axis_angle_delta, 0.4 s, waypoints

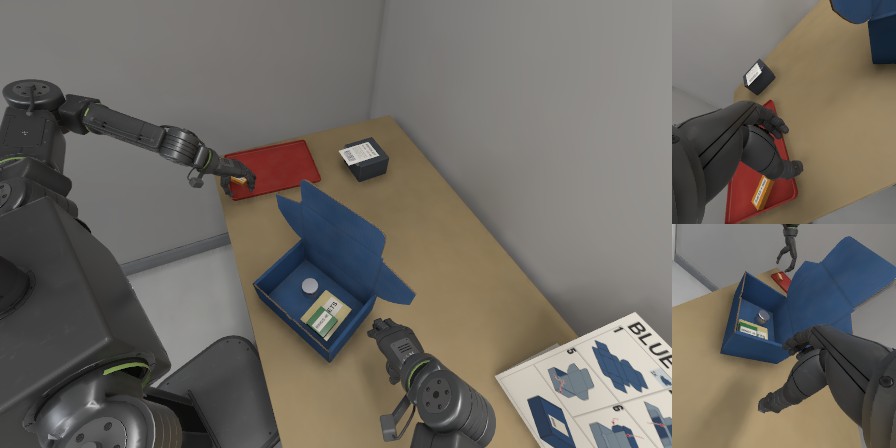R 402 -320 981, 2 7 -100, 35 94 7, 74, tips 13 -4 104, 18 83 106, 4 83 105, -11 83 102, -23 82 89. L 432 250 930, 0 0 -100, -96 27 0, 42, tips 13 -12 104, 18 -67 105, 3 -67 105, -11 -68 102, -23 -69 92. Base. Camera 242 -348 1571, 40 42 -81, 75 -66 2

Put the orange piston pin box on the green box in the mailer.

right position: 0.0 0.0 0.0; rotation: -0.91 -0.40 0.10 0.1; gripper: 7.4; thumb: 0.0 0.0 0.0; ring: 0.0 -0.1 0.0; little: -0.1 0.1 -0.1
left position: 5.3 11.9 -2.4; rotation: 0.02 -0.01 1.00 33.5; gripper: 4.2; thumb: 0.0 0.0 0.0; index: 0.0 0.1 0.0; middle: 0.0 0.0 0.0; ring: 0.0 0.0 0.0; little: 0.0 0.0 0.0
base: 0.0 0.0 0.0
